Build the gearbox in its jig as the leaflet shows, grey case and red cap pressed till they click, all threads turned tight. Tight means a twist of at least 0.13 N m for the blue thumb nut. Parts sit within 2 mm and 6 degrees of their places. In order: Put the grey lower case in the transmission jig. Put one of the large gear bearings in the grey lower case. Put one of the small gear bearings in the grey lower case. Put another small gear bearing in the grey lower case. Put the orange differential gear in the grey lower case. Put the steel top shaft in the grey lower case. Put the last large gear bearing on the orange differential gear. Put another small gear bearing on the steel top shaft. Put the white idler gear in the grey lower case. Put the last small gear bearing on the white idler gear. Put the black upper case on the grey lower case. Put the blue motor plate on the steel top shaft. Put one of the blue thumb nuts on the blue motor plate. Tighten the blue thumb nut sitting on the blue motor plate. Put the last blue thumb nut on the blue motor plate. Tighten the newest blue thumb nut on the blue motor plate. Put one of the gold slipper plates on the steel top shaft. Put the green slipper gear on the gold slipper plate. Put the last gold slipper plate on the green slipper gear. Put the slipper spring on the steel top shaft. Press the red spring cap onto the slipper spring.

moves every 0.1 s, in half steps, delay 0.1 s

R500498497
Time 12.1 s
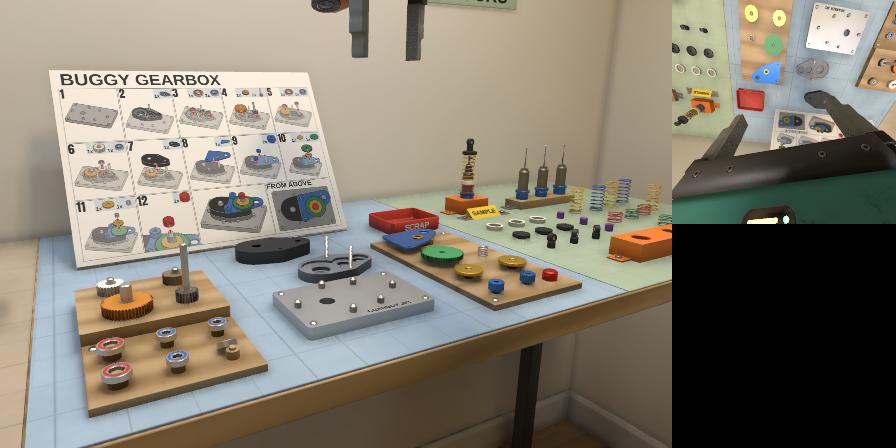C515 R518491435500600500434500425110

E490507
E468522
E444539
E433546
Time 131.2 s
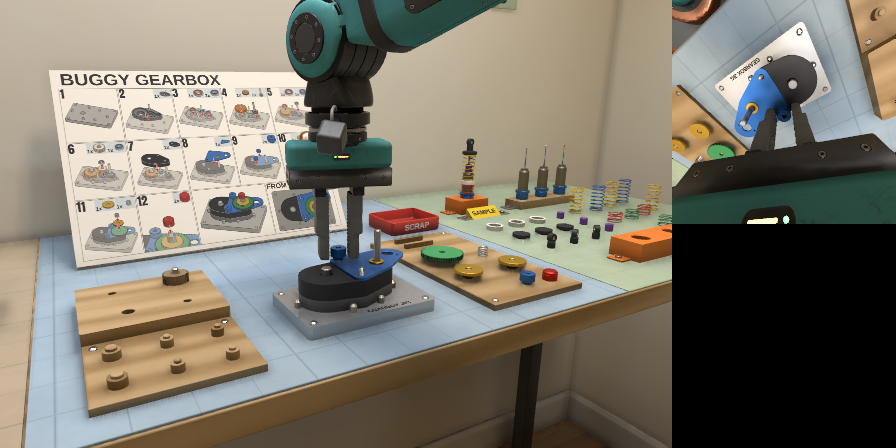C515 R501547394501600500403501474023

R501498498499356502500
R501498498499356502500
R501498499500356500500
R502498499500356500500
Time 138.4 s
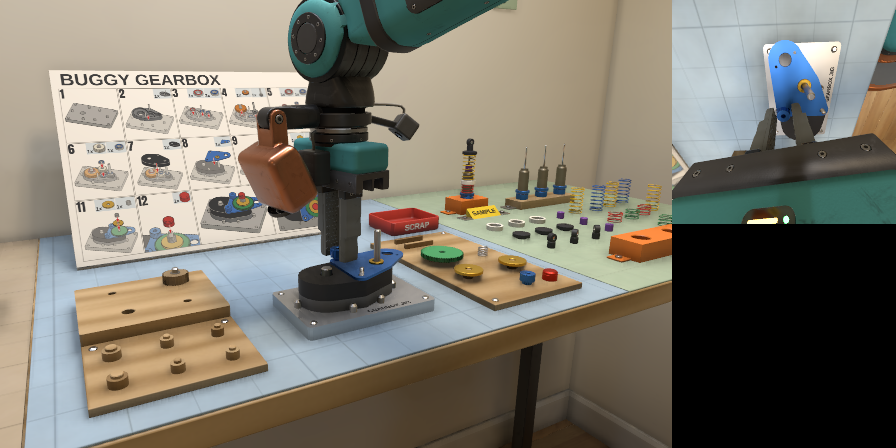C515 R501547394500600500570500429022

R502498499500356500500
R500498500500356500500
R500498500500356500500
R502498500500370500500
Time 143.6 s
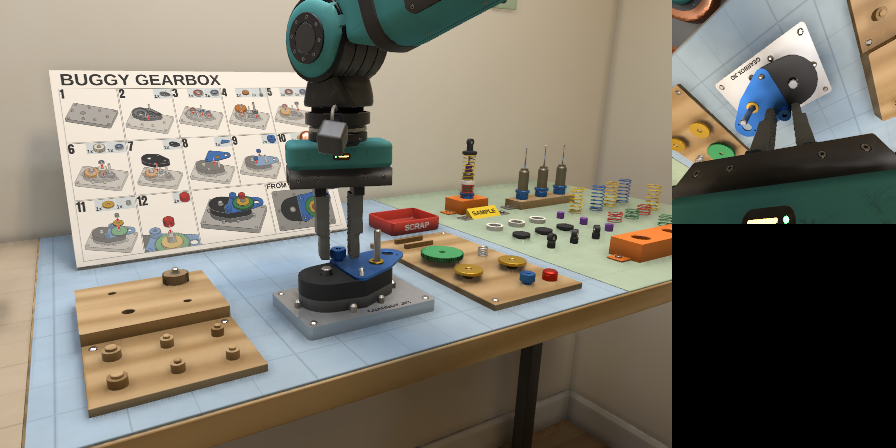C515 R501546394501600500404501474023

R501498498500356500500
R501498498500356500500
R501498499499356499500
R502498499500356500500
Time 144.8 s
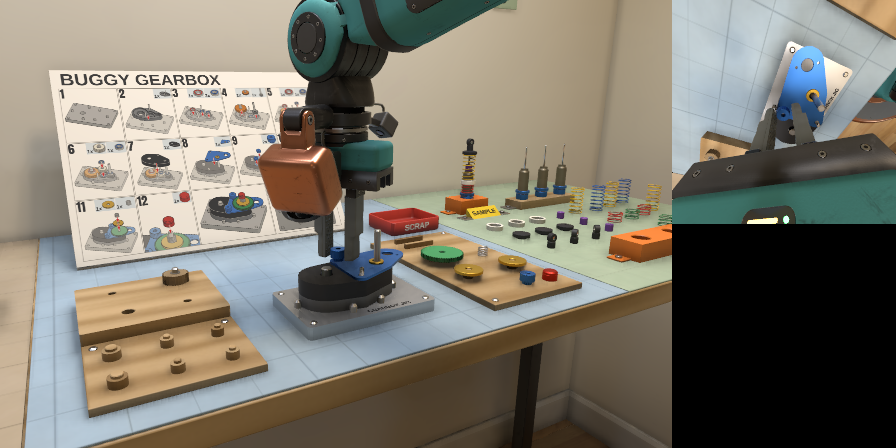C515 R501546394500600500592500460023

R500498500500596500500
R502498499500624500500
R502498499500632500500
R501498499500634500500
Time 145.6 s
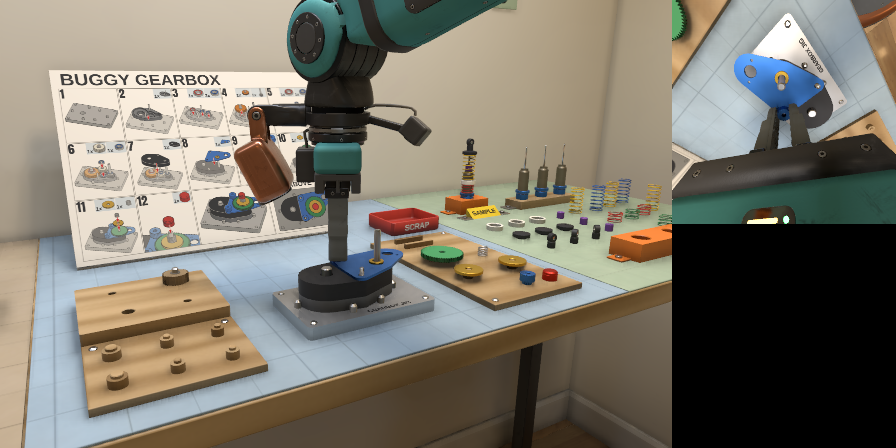C515 R501547394500600500489500401016

R504498497500634500500
R503498497500634500500
R503498498500634500500
R503498497500634500500
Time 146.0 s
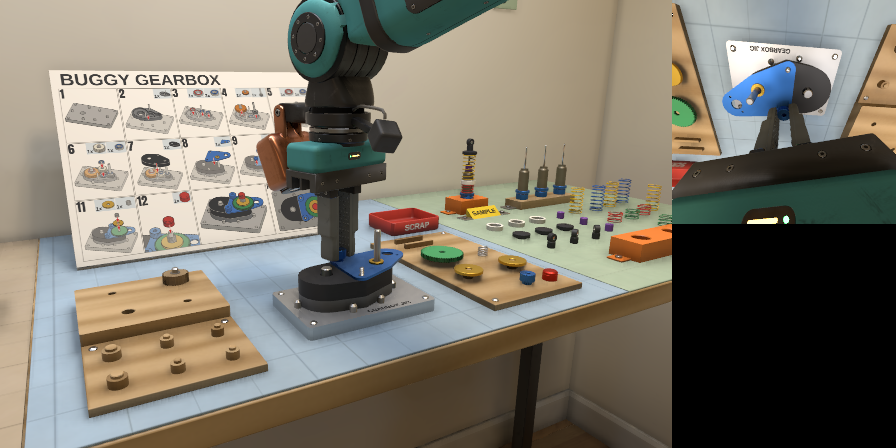C515 R501547394500600500422500437016

R502498497501632498500
R503498497501632498500
R502498498500634498500
R502498498500634500500
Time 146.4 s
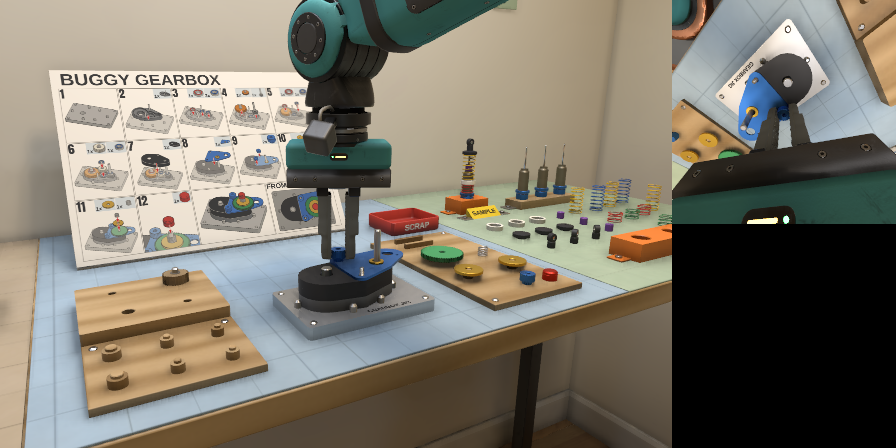C515 R501547394500600500400500508016

R502498498500634500500
R501498497500634500500
R502498499500636500500
R503498497500628500500
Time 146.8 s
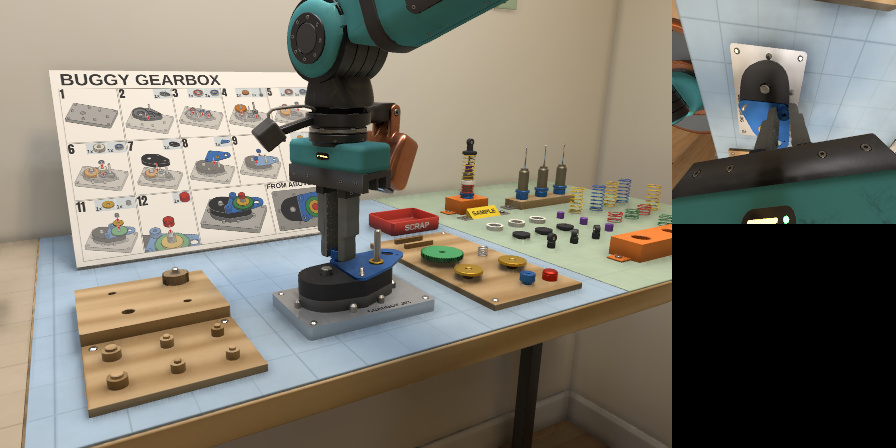C515 R501547394500600501434500575016

R502498497500594500500
hold
hold
R502498499
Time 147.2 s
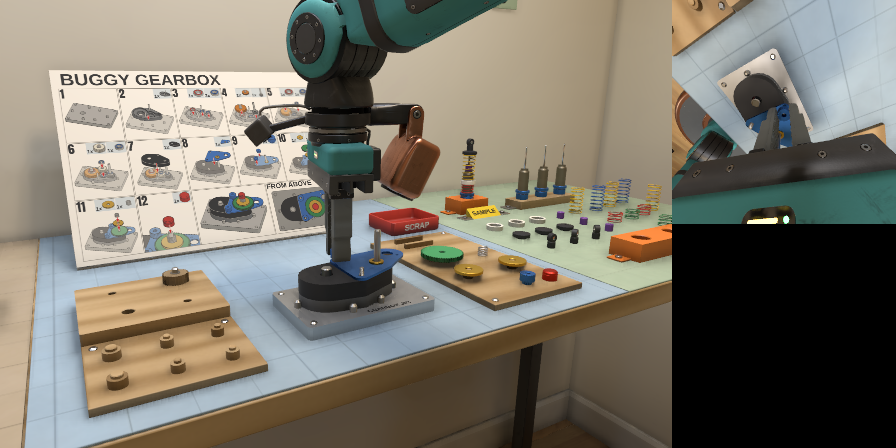C515 R501547394500600501477499597016

hold
hold
R502498498498502500510
R502498498498502500507
hold
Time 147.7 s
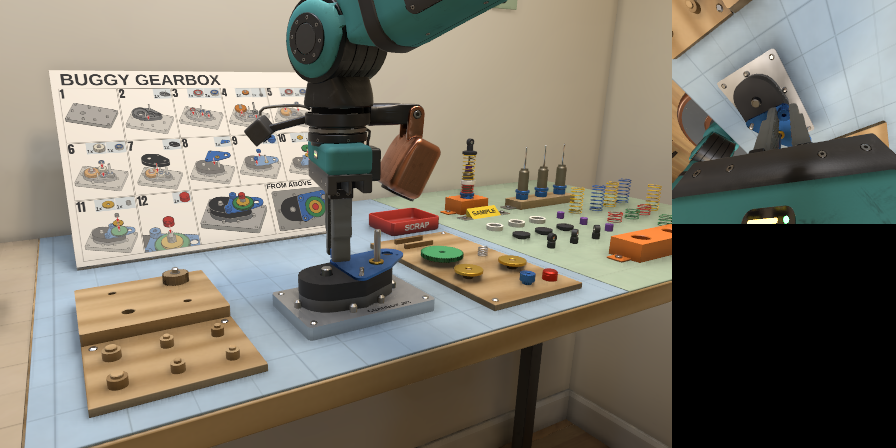C515 R501547394500600501478500598018

hold
R500490498
R500478498
R504458499502492500500
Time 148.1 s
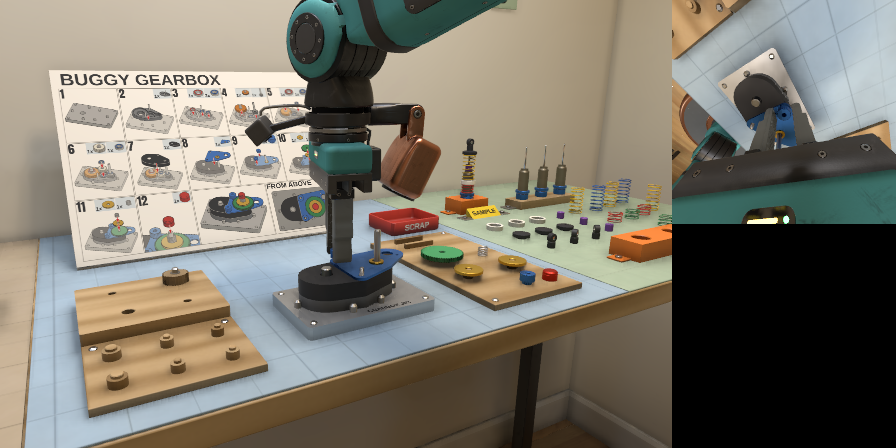C515 R501546394501600500479500598023

R510440500502478500500
R524434501500464500500
R540444504500454500500
R559466506500452500500
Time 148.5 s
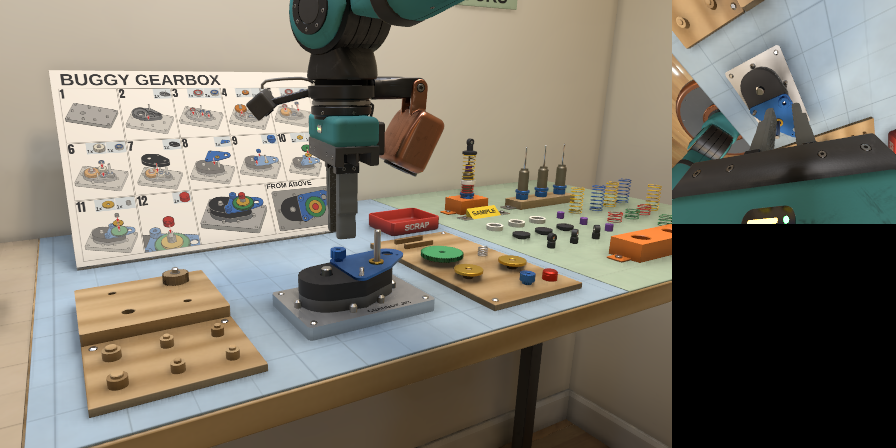C515 R503538394500600500470500595023

R579488508500450500500
R593508510500452500500
R602520510500452500500
R606526511500452500503
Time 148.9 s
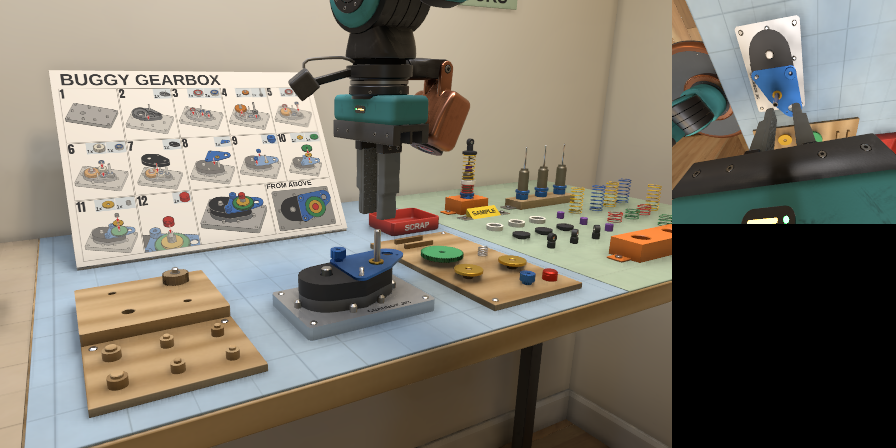C515 R514535396500600500444500583023

R608528511500450500500
R608528511501450499500
R607528511501450499500
R610530511502452499500
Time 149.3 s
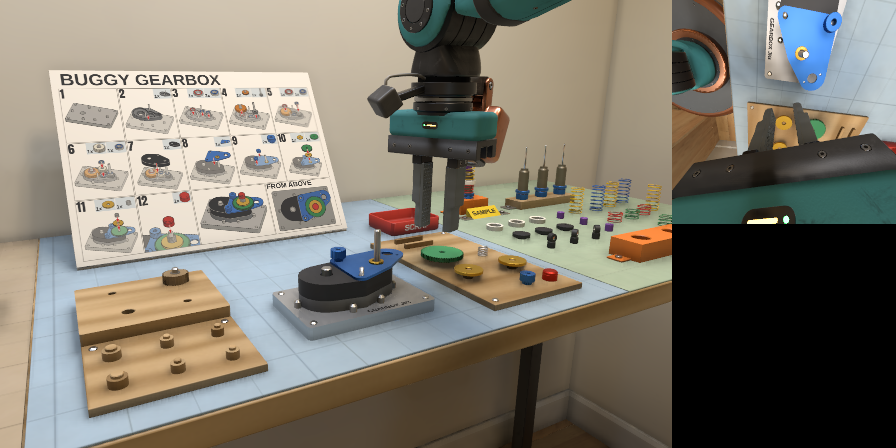C515 R532540398499600500423500564026

R614532512502454499500
R608534512502456499500
R595534509501456497500
R569534507501462497500
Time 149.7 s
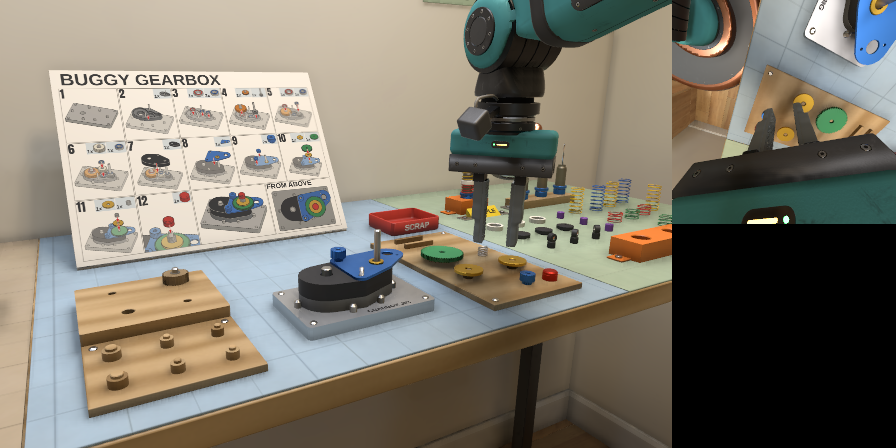C515 R550545400499600500408499540026

R540532505501474497500
R519524501500486500500
R506514500500494500500
hold
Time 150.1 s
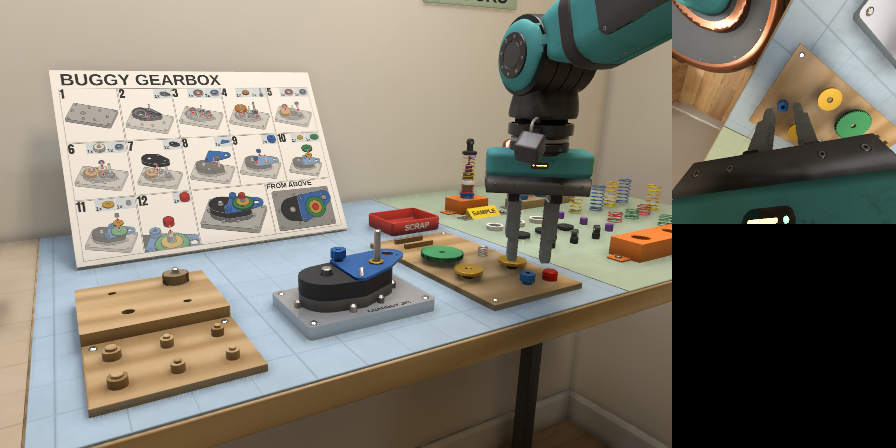C515 R558551401500600500403500524026

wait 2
R501498498
R501500498
R501508498
R502518500
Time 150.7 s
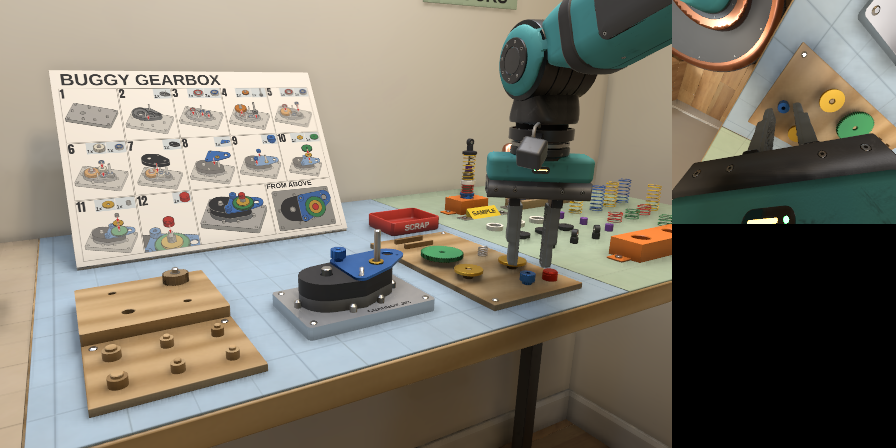C515 R559551401500600500403500523026

R502526500
R502528500
R501520498
hold
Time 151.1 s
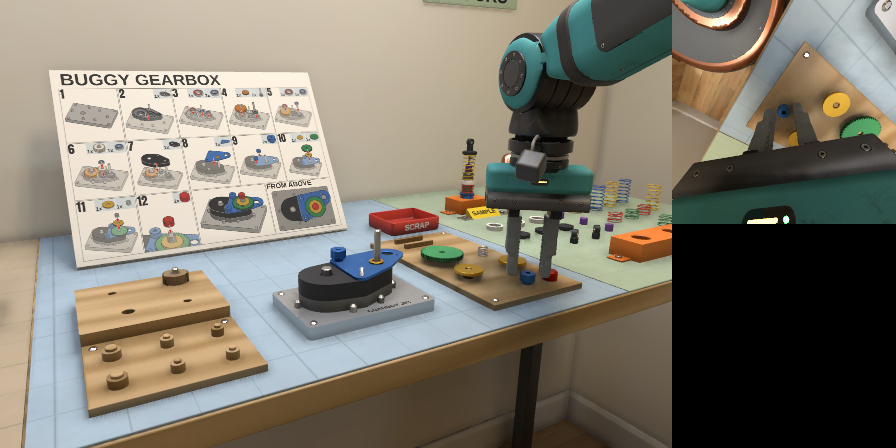C515 R559555401500600500403500523026

R501502498
R501498498500500500474
hold
hold
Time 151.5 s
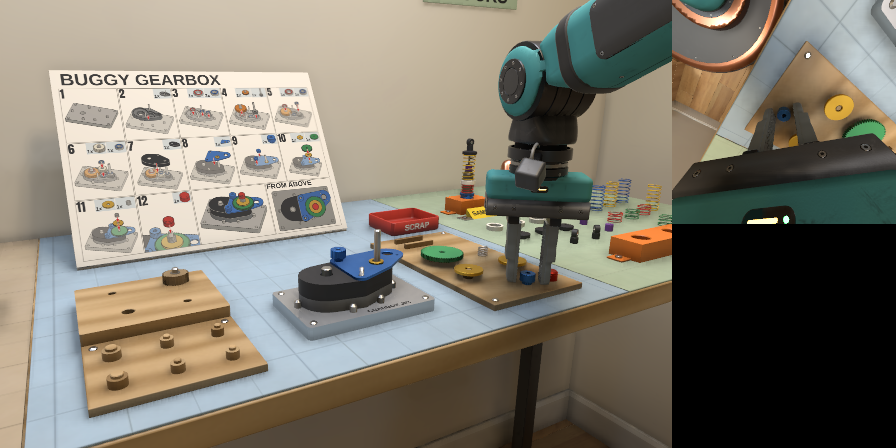C515 R559557401500600500403500523025

hold
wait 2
R500488500500494500500
R498476499500486500500
R486464493500474500500
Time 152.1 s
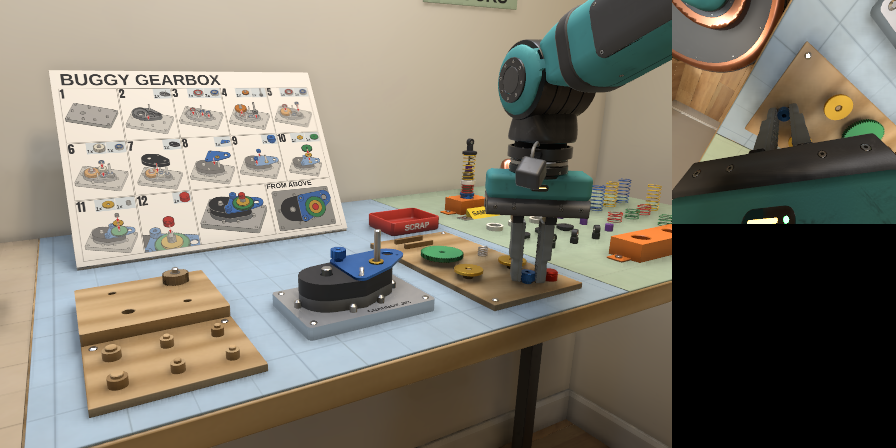C515 R559556401500600500402500521016

R471458488500464500500
R448458480500458500500
R431462473500454500500
R421470469500454502500
